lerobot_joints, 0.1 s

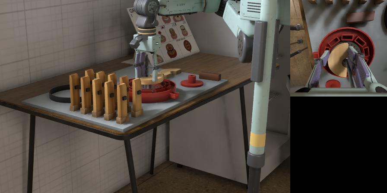R joints 40 104 -80 124 -73 91 -17, 580 155 100, 0 0 -100, 98 20 0, 53. Torso joints 571. Camera -679 1269 554, 72 -63 -30, -66 -75 -1
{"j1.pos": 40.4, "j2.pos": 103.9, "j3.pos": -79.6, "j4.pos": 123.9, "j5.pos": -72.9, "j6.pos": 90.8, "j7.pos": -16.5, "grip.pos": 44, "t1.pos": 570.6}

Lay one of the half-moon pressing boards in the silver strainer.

{"j1.pos": 40.4, "j2.pos": 103.8, "j3.pos": -80.0, "j4.pos": 124.1, "j5.pos": -73.2, "j6.pos": 90.5, "j7.pos": -16.0, "grip.pos": 36, "t1.pos": 570.5}
